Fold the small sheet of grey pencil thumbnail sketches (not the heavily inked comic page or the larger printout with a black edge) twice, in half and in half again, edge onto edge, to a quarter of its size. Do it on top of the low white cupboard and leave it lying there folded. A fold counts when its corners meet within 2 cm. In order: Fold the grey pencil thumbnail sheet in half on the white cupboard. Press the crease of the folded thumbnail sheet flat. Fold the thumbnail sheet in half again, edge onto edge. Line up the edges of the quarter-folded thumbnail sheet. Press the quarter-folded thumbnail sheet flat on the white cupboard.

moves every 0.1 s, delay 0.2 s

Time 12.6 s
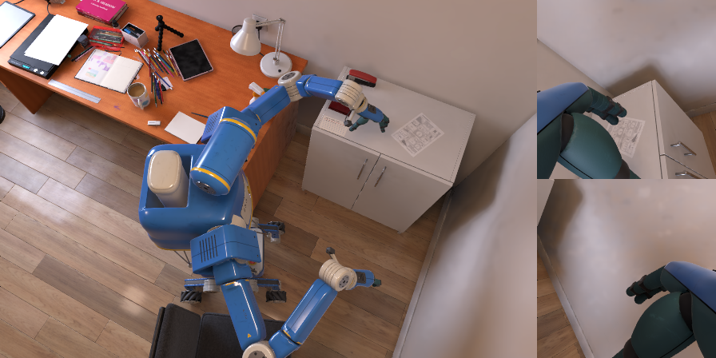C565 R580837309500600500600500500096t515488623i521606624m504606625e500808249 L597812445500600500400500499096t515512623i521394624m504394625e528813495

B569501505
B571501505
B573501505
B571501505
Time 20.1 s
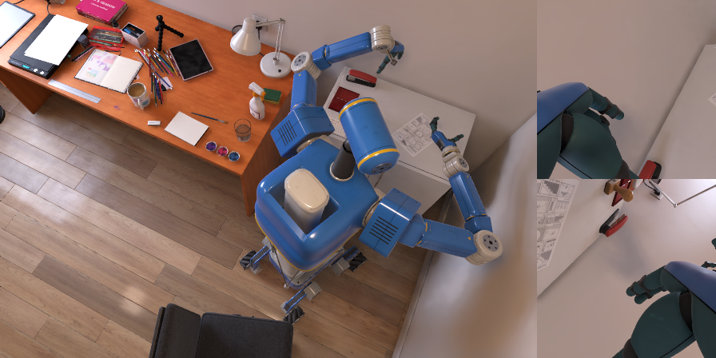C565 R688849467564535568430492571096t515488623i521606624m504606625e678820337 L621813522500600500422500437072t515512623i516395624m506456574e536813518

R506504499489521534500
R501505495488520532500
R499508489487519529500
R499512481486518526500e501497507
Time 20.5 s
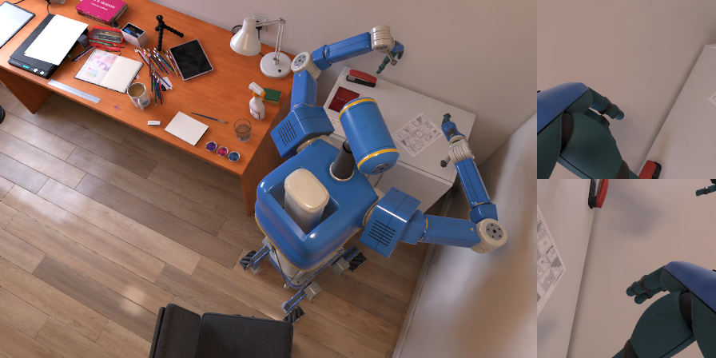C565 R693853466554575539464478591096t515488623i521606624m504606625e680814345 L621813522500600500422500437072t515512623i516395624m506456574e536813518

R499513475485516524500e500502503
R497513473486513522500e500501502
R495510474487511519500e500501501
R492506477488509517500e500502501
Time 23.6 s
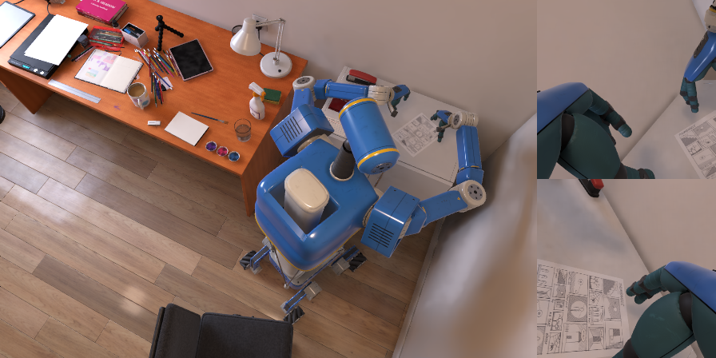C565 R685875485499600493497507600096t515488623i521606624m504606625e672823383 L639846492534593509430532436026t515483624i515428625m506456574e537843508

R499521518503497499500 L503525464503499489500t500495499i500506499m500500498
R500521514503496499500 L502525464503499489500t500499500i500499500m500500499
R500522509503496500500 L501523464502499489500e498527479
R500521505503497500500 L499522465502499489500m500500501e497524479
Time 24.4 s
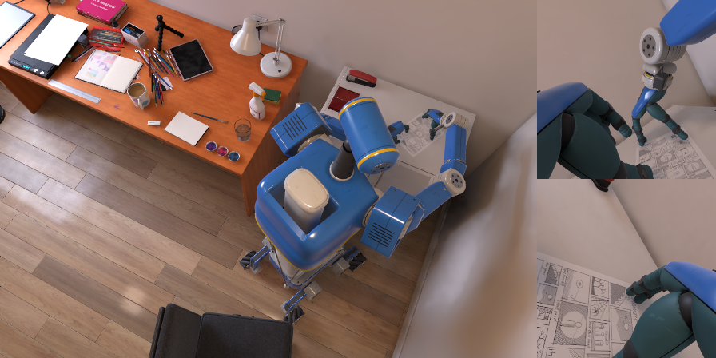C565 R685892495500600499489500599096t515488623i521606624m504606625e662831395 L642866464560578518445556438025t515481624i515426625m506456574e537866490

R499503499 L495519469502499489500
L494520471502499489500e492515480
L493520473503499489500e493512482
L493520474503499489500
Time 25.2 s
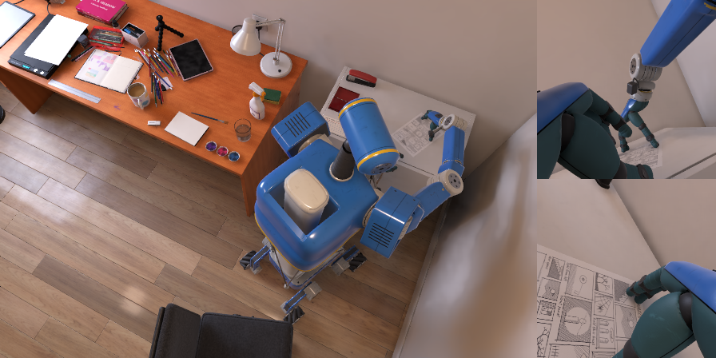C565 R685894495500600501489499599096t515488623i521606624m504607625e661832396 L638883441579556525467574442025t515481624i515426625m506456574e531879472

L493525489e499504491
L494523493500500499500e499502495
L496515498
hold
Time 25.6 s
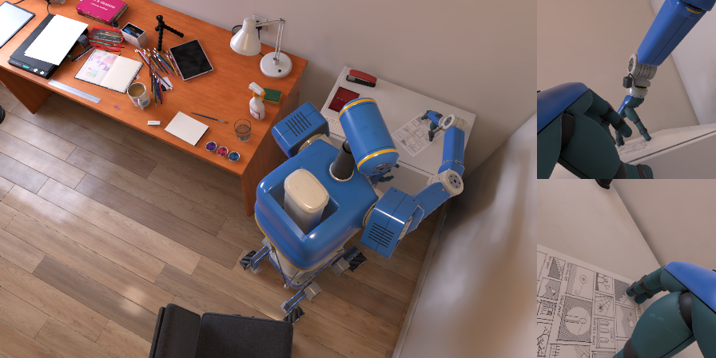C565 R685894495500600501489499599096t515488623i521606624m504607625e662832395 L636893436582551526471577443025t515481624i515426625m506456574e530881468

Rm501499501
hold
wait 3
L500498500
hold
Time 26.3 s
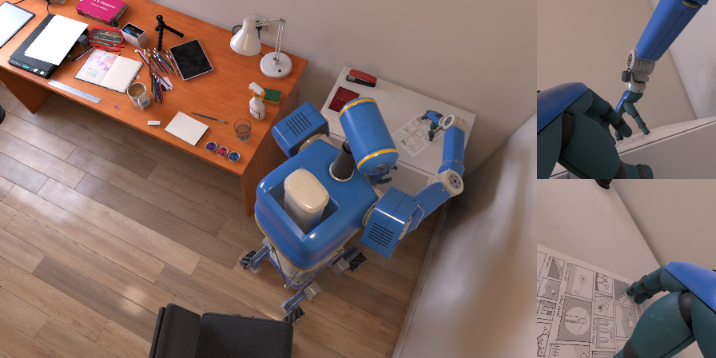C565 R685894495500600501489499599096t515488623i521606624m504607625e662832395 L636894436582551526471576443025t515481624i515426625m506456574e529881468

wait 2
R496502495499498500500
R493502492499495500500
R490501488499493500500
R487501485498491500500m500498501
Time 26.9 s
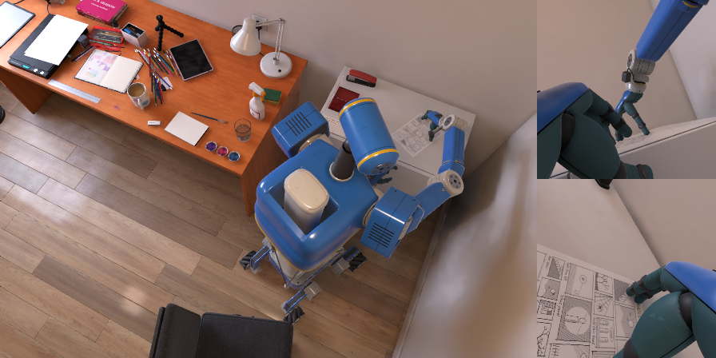C565 R684894494500600501486499599096t515488623i521606624m504607625e662833393 L636894436582551526471576443025t515481624i515426625m506456574e529881468

R485501482498490500500e508502484
R483502480499488501500m500497501
R482502478499487501500
R481502478498487501500m501496500
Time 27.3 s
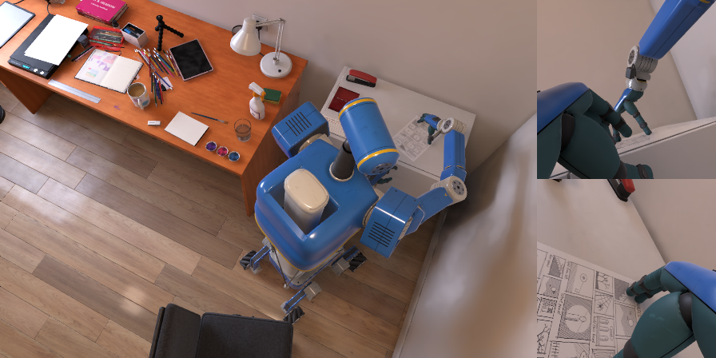C565 R680894489501600501475499597096t515488623i521606624m504608625e666834387 L636894436582551526471576443025t515481624i515426625m506456574e529881468

R481501479498488500500m501496500
R481502479498488500500m501496500
R482502480499489500500
R484502482498489500500
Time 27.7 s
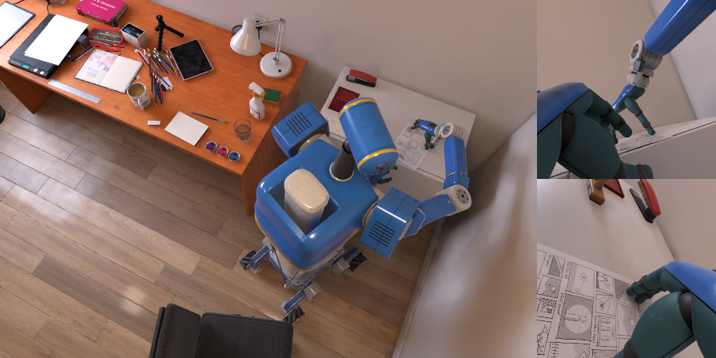C565 R672894480500600501457499590096t515488623i521606624m504606625e668836379 L636894436582551526471576443025t515481624i515426625m506456574e529881468

R487501485498491500500m501498501
R490501488498494501500
R494497492499497501500
R498492495499498500500m501498501
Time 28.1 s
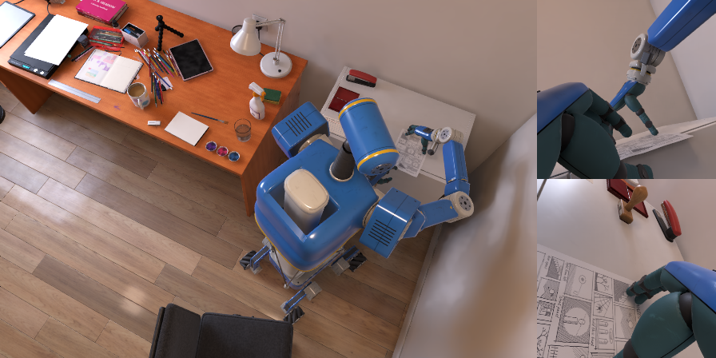C565 R667894474500600501447499585096t515488623i521606624m504606625e669838375 L636894436582551526471576443025t515481624i515426625m506456574e529881468

R511487492
R524485487m500502500e507488494
R532489484
R532494485m499502499
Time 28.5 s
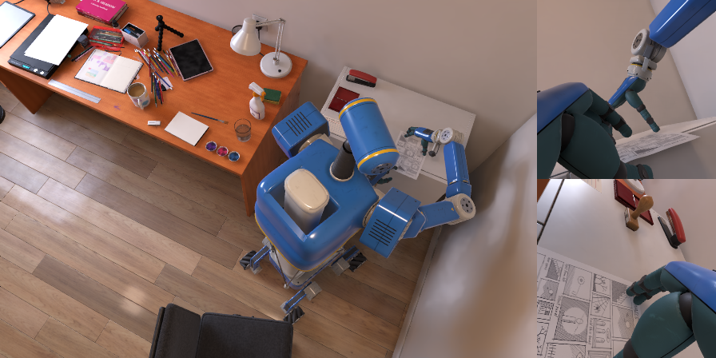C565 R670891472500600501446500584096t515488623i521606624m505604626e671835372 L636894437582551526471576443025t515481624i515426625m506456574e529881468

R530498486
R527500488
R525502489
R521502491
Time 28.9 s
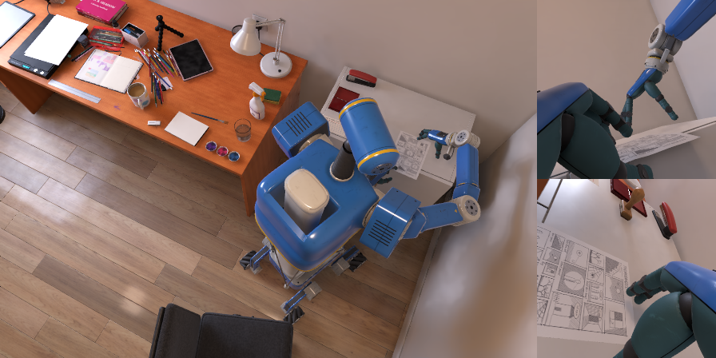C565 R683889466500600500445499584096t515488623i521606624m504606625e672833371 L636894436582551526471576443025t515481624i515426625m506456574e529881468

R513501494
hold
hold
hold
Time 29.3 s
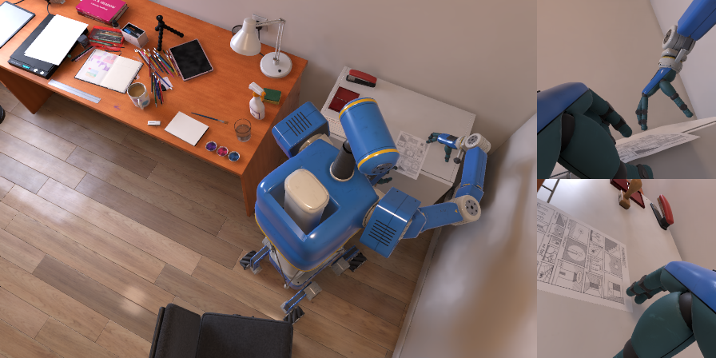C565 R690890463500600500445499584096t515488623i521606624m504606625e672833371 L636894436582551526471576443025t515481624i515426625m506456574e529881468

hold
R499503499 L512503503
R499508497500501500500 L524506507500501500500
R499510497 L525504511
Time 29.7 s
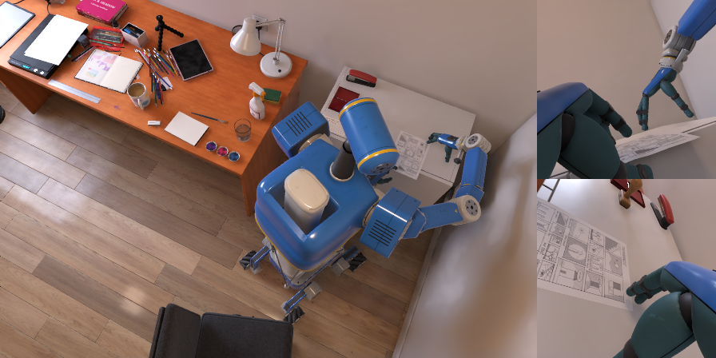C565 R690891463500600500445500584096t515488623i521606624m504606625e672833371 L637894437582551526471576443025t515481624i515426625m506456574e530881468

R500508499 L518501512
L513499513
L511498513t500494500i500505500e509496508
Rm500500501
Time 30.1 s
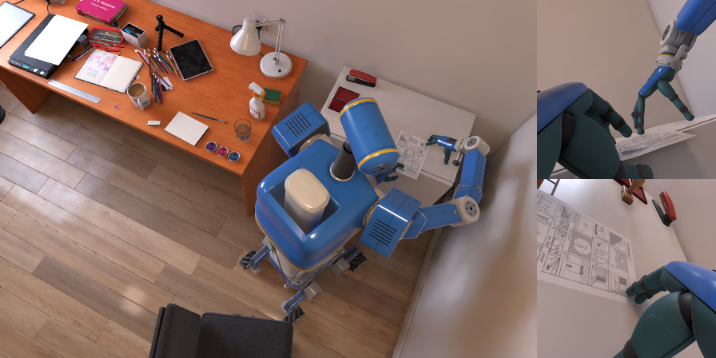C565 R691894463500600501446499584096t515488623i521606624m504606625e672835371 L645896441582551525470576443025t515481624i515426625m506456574e535880469

R499501499 L502498503t500495500
L499497499t500496500i500505500
L498496498t500496500
L498496498t500496500i500505500
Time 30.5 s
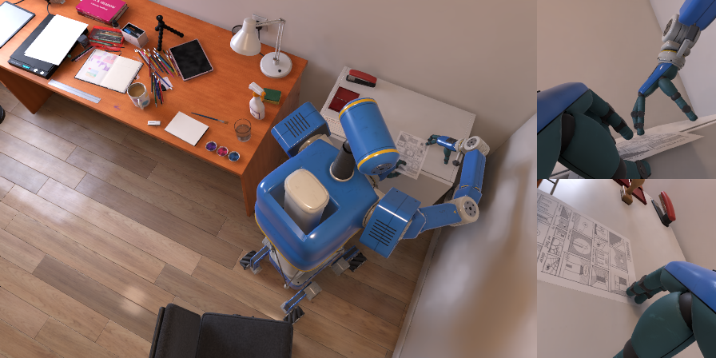C565 R690894463500600501446499584096t515488623i521606624m504607625e672835371 L648896444582551525470576443017t515475624i515430625m506456574e537879471

Lt500496500i500505500
L499497499t500496500i500505500
Rm501499500 L499497499t499496500i500505500
L498497498t499496500i500505500
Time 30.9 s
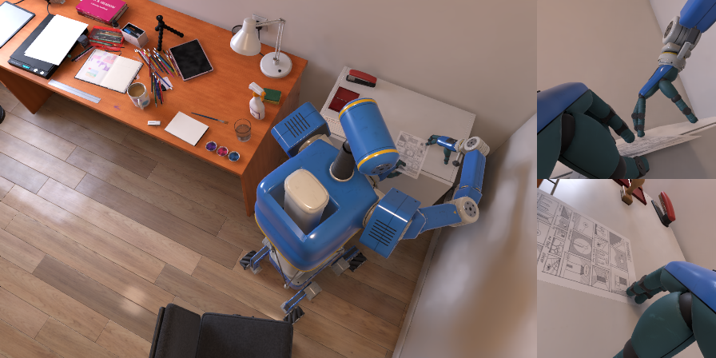C565 R690894463500600501446499584096t515488623i521606624m504607625e672835371 L647894443582551525470576443008t516470624i516437626m506456574e537879470

L498497499t500495500i501505500
Rm501499501 L498497498t500495500i501505500
Lt500495500i500505500
L499497498t500495500i500505500
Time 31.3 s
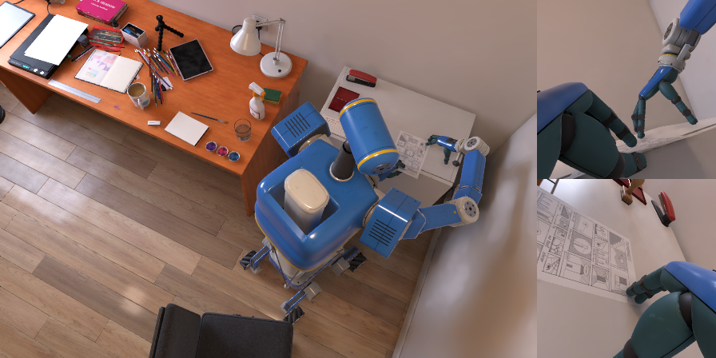C565 R690894463500600501446499584096t515488623i521606624m504607625e672835371 L647894443582551525470576443000t515464625i516443626m506456574e536879470

L499497499t500495500i501506499
Lt500495500i501506499
Lt500493499i501506498
Rm501498501 Lt500493499
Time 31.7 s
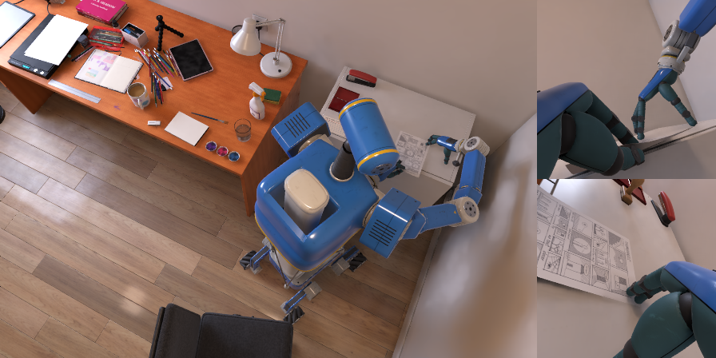C565 R690894463500600501446499584096t515488623i521606624m504607625e672835371 L647893442582551525470576443000t515461625i516446626m506456574e536879470

L499499500t500495498i501506498
Lt501492497i502510497m500500498
Lt501488495i502515495m500500497
Lm500500497
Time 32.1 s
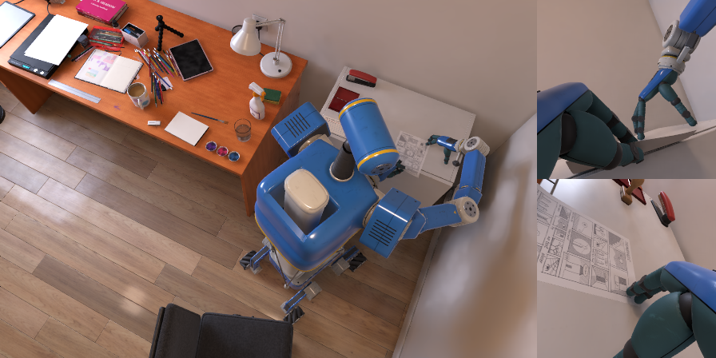C565 R690894463500600502446498584096t515488623i521606624m504606626e672835371 L647893442582551525470576443000t515460625i517446626m506456573e536879470

Rm500498500 Lm500500497
Lm500500497
L499495501499500500500m500500497
L501488503497499501500m500500497
L502482505492499504500m500500497
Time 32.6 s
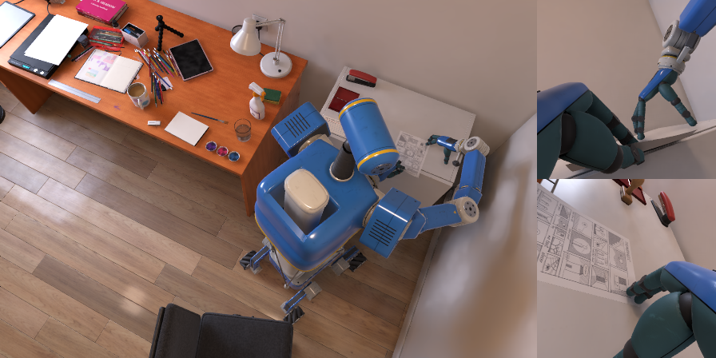C565 R690894463500600501446499584096t515488623i521606624m504606625e672835371 L647893442582551525470576442000t515461625i516447626m506456568e536879470

L503481506487499507500m500500497
L503482508484499509500m500500497e502497505
L504482510483500510500
L505483511482500510500m500499498
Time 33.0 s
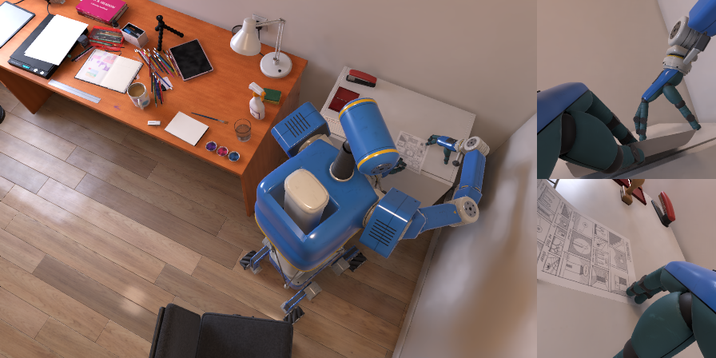C565 R690894463500600501446499584096t515488623i521606624m504606625e672835371 L648886444577561517465563431000t515461625i516447626m506456565e536879471

L506484511482500509500
L506485512482500509500
L507486513483500509500e512494507
L507488514483500510500e514493508
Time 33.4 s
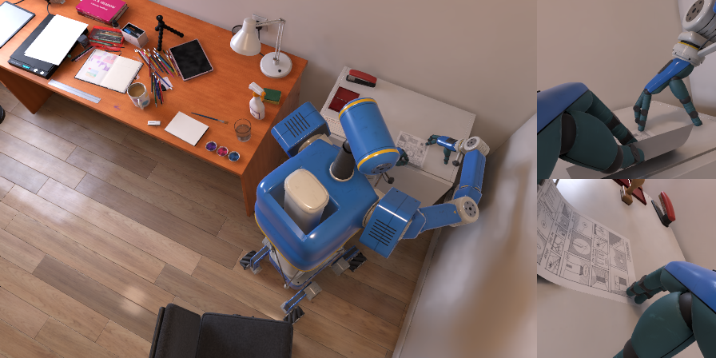C565 R690894463500600501446499584096t515488623i521606624m504606625e672835371 L650881448569573499459539418000t515461625i516447626m506455563e539878473

Rm501499501 L508489515483500510500e515493508
L508489516482500510500e514493507
L509490517482500510500e514493507
L509492519482500510500e515492507
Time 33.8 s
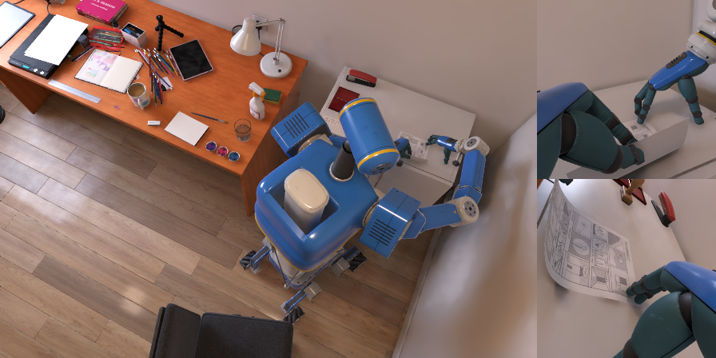C565 R690894463500600501446499584096t515488623i521606624m504606625e672835371 L652877453560578483455515412000t515461625i516447626m506455563e544875476

L509494519483500509500e515492506
L510496520483500509500e515492506
L511498520483500509500e515491506
L511500522484500509500
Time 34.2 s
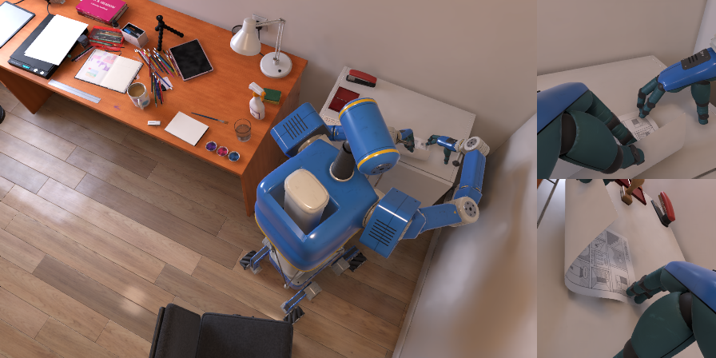C565 R690894463500600502446499584096t515488623i521606624m504607626e672835371 L656874460550578463455487412000t515461625i516447626m506455563e550872479

Rm500498500 L511501523486500507500
L511504523488500507500
L511506522488500506500
L511508520490500506500
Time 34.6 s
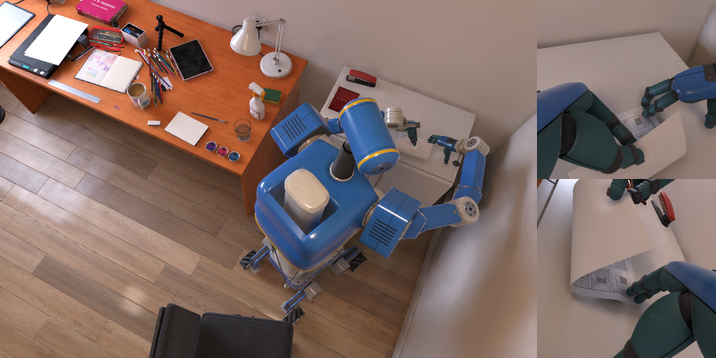C565 R690894463500600501446499584096t515488623i521606624m504606625e672835371 L660875468542573446458463417000t515461625i516447626m506455563e555868481

L510511519491499505500
R500499499 L508511516494499503500
R501495498 L505511512
R506491495 L504511509500500500500
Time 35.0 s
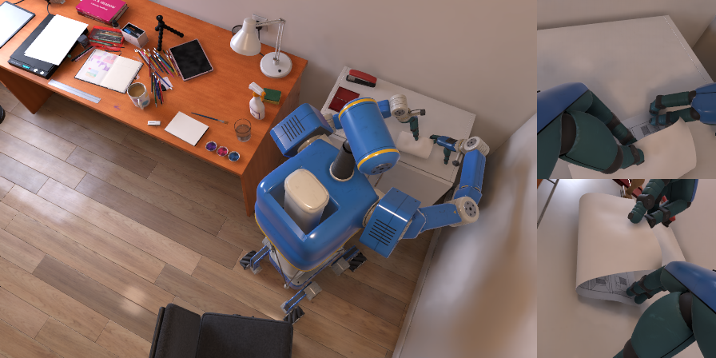C565 R690894463500600501446499584096t515488623i521606624m504606625e672835371 L664879477536567435462447424000t515461625i516447626m506455563e559865482

R514487491m500501500 L503512507
R517485486 L503515506
R515482483 L502517505
R499480485500497499500e506490485 L501517503
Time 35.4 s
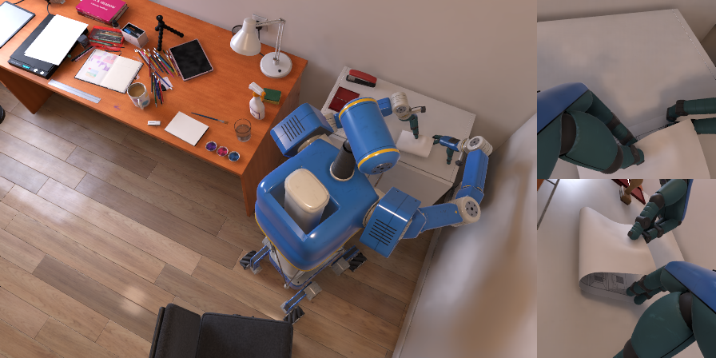C565 R695890460500600500446499584096t515488623i521606624m504606625e673833369 L666885480536567435462447424000t515461625i516447626m506455563e559865482

R476479491502491498500e506493482 L499516501
R458481500503486497500 L499513500
R452486508503484496500 L499509502
R452491515503484496500 L500504503
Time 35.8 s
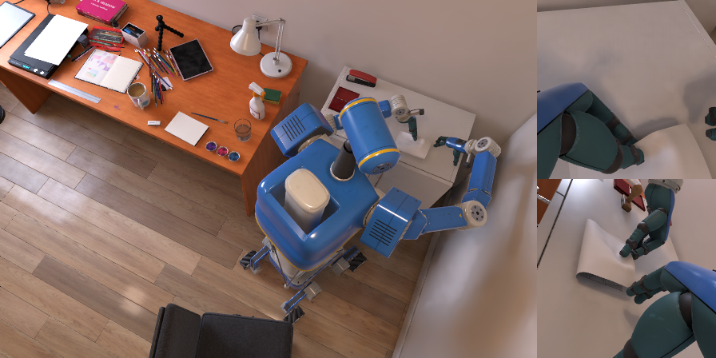C565 R689882456502600503437499578096t515488623i521606624m504606625e675830362 L667892481536567435462447424000t515461625i516447626m506455563e558867481

R453497519503484497500
R455501523503484497500
R457503526503484497500
R466503522503487497500
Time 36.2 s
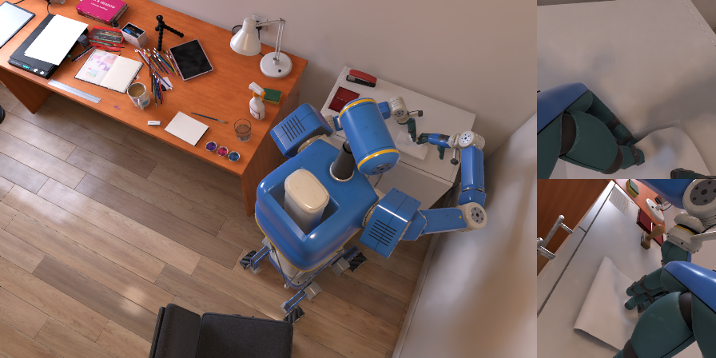C565 R670881463506599508422500562096t515488623i521606624m504606625e674832366 L667893482536567435462447424000t515461625i516448626m506455563e558867481

R482501511
hold
hold
hold
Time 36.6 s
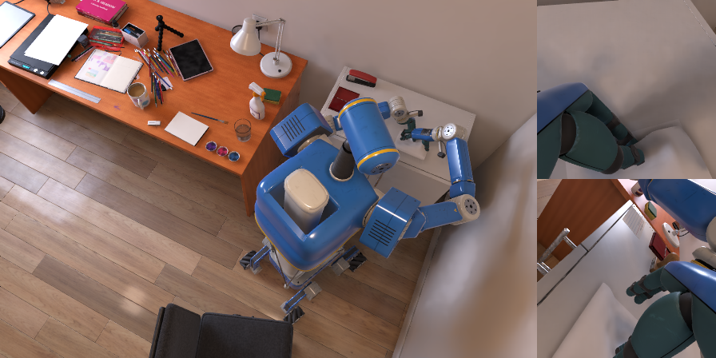C565 R661882468508599512415500553096t515488623i521606624m504606625e672834372 L667893482536567435462447424000t515461625i516448626m506455563e558867481

hold
hold
R496510492e500503493
R492521486e499509487
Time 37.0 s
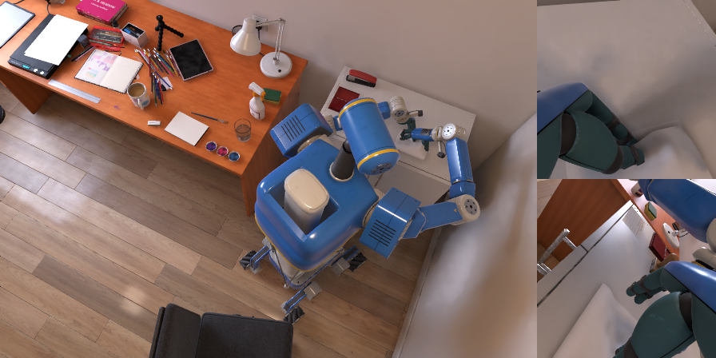C565 R661882468507599512415500553096t515488623i521606624m504606625e672834372 L667893482536567435462447424000t515461625i516448626m506455563e558867481

R493523488e498511490
R498517496e497509498 L499500500
R500512501e497505504 L500498501
R500510503 L500497502
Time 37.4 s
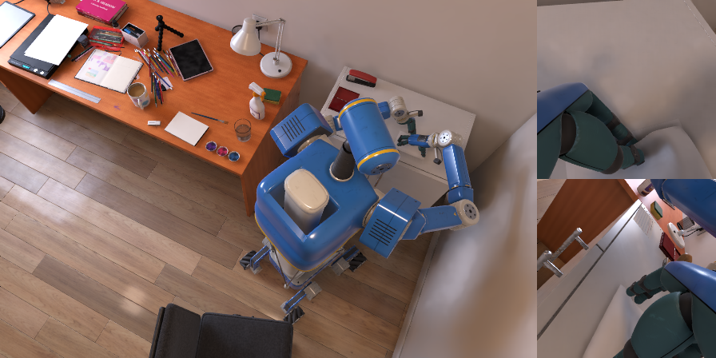C565 R660890464508599512415500553096t515488623i521606624m504606625e672837368 L667893482536567435462447424000t515461625i516448626m506455563e558867481

R500508502 L501496502
R500507501 L500497501t501488496i502511496
L500496501t501493497i501505498m500500502
L500496501t501503499i500495500m500501506
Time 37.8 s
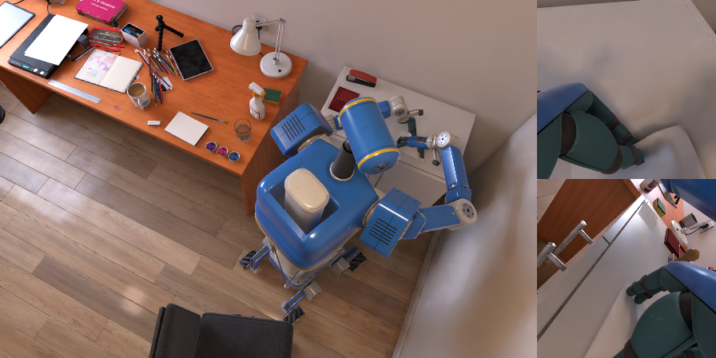C565 R660894465507599512415500553096t515488623i521606624m504606625e671839369 L667892483536567435462447424000t515461625i516447626m506455563e559866481

L501495504t500511499i499488499m500503509
L501494507t500512500i498487499m500501505
L501491512i499490500m500500502
R499501500499501500500 L500489516i499496500m500500502
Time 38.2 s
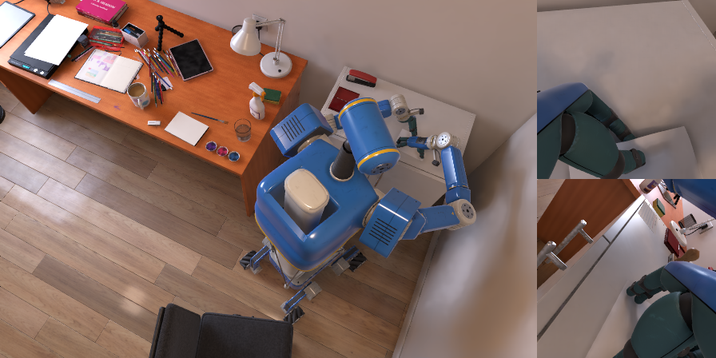C565 R660894465507599512415499553096t515488623i521606624m504606625e671839369 L668891484536567435462447424006t515469624i516438625m506457571e560865482

R498501500499508500500 L498484519t500501500m500500502
R496501500499515500500 L496479518t500505500i500495500m500500502
R495501500500519500500 L494480513502500499500t500508500i500492500m500499502
R494501500500520500500 L492485507504500498500
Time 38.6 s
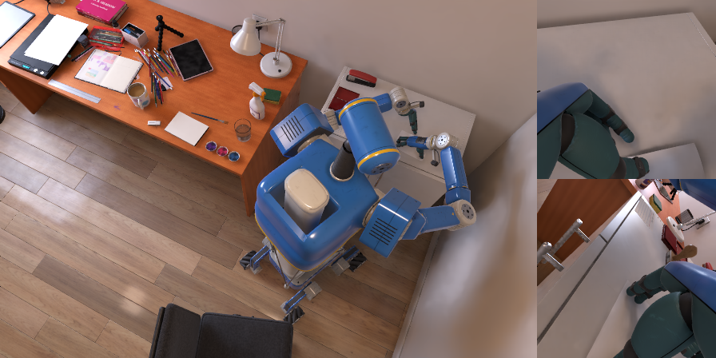C565 R659894465508599511421499561096t515487623i521606624m504607625e671839367 L667885491536567435462447424013t515473624i515433625m506457572e560862485

R494501500500521500500 L491490505505500497500
R494501500499521500500t502501500 L490490505505500497500
R495501500499521501500m499500500 L490490505505500497500
R495501500500521501500 L490490504505500497500
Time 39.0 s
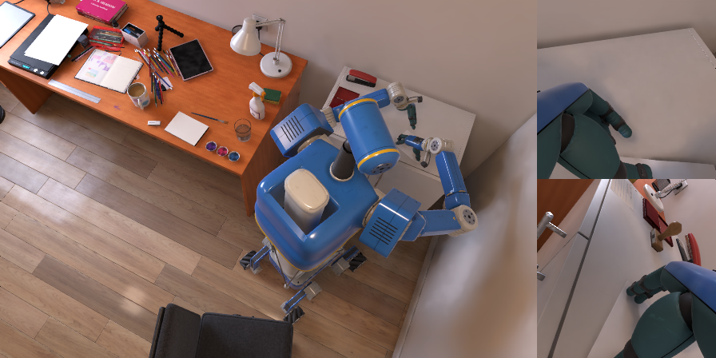C565 R657894466510599508440499580096t514487623i521606624m504607625e671840362 L664880494539570440460453421024t515480624i515426625m506456574e557862487

R495501500500520500500i500499500 L490491503505500497500
R495501501500520500500m500499501 L489491502505500497500
R494501501499521501500m500499500 L489491502505500497500
R494501500499521501500 L489490502506500497500
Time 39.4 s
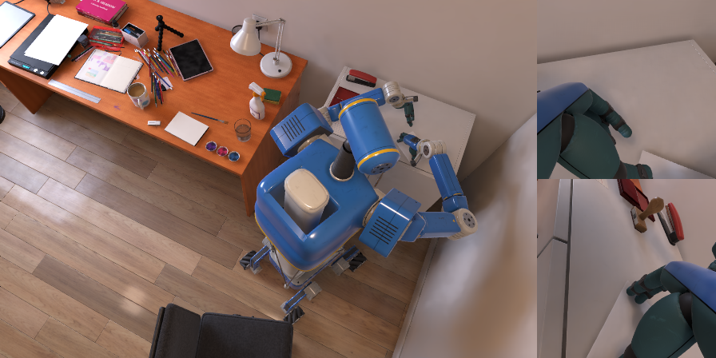C565 R656894466512599505465499594096t515487622i521606624m504607625e671842360 L660877496541572445459461418024t515480624i515426625m506456574e552863488

R495501500500521500500t502502501m500499500 L488491501505500498500
R496501500500521500500 L488492499505501498500
R496501500499521500500t501503501 L488492499505501497500
R495501500499520501500 L488492499505500497500
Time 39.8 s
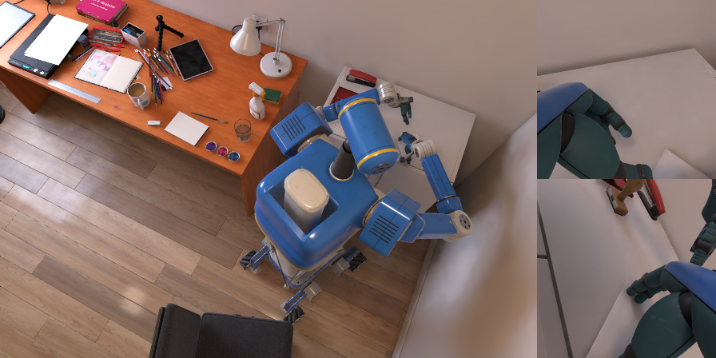C565 R654894466512599501497499600096t515487623i521606624m504606625e668846360 L655873496544575451457470415024t515480624i515426625m506456574e547864489

R495502500500520501500i500499500 L488492498505500497500
R495502500500521500500t501503500 L488493497505500497500e486501503
R496502500499522500500 L488494496505500497500
R496501500499521500500t501503500i500498501m499498501 L487494495505500497500
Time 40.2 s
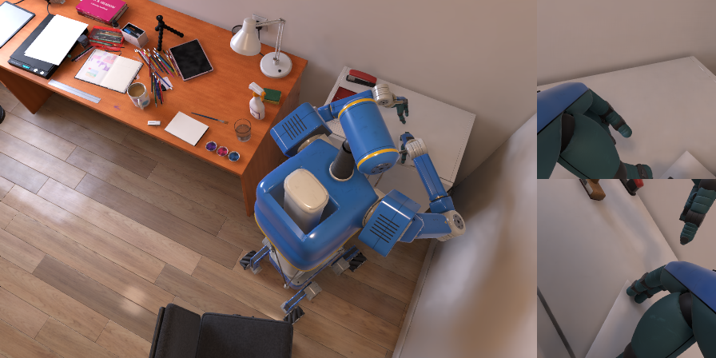C565 R651894466511599499524499597096t516489623i521606624m505607625e664852363 L650871496547577457456478413024t515480624i515426625m506456574e541866490

R496501500499521501500i499496501 L487495495506500497500
R496501498499520501500t501502500i499494501 L488495494506500497500
R495501493498513501500i499494501m499497501e495504507 L489495493505500498500
R493501487497506501500t499497500i500493502 L489495492505500498500
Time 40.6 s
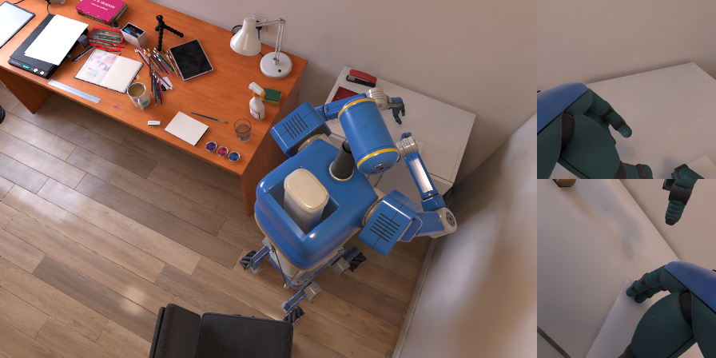C565 R650894467509599496549499587096t517492623i520602624m504607625e659856368 L645869494551578463455487411024t515480624i515426625m506456574e535867489

R492500483496502502500t499496500i500491503 L489496491505500497500
R492499483496501502500i501491503m500497501 L488497491505501497500
R495495488i501493502 L488497490505501497500
R497490494t499499500m501501500 L489497490505500497500
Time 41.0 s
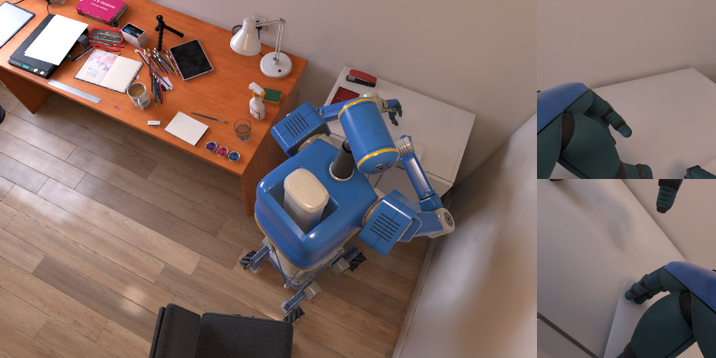C565 R647893462508599493551502586096t516489623i520598626m503605626e659857366 L641868491553579468455494411024t515480624i515426625m506456574e530869488

R500480498 L490498490505500497500
R500474499i500509498m500502499 L490498491505500498500
R500480499i500512497 L493498494
R499491499i500510497 L497498497501500499500
